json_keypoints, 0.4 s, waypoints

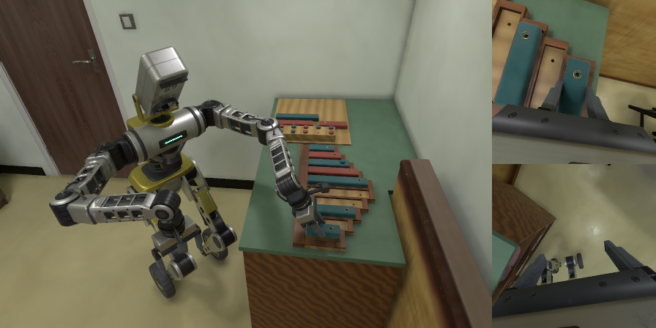R 502 -229 899, 0 0 -100, 0 -100 0, 110. L 673 187 839, 41 33 -85, 63 -77 0, 43. Base. Camera 1097 -426 1652, -64 49 -60, 65 76 -7
{"right": {"points": [502.3, -228.6, 1018.8, 502.2, -163.6, 898.8, 502.2, -293.6, 898.8]}, "left": {"points": [624.0, 147.2, 941.0, 693.1, 163.1, 839.1, 653.3, 211.6, 839.1]}, "base": [0.0, 0.0, 0.000]}

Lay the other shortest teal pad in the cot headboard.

{"right": {"points": [502.2, -228.7, 1018.8, 502.2, -163.7, 898.8, 502.1, -293.7, 898.8]}, "left": {"points": [619.1, 142.7, 927.3, 689.2, 166.9, 829.3, 655.3, 207.4, 829.2]}}
